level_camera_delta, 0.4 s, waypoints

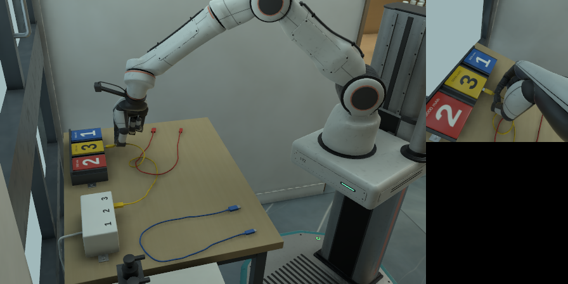R -279 736 1159, -13 94 -30, -28 26 93, 0, tips 24 57 155, 26 74 158, 9 64 89, -14 62 79, -31 59 72. Base. Camera 773, 2 52 85, 100 -4 0

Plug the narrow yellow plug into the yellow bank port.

R494500498500500500501t503513493i503487492m500500500r500500499l501500500 B500500500
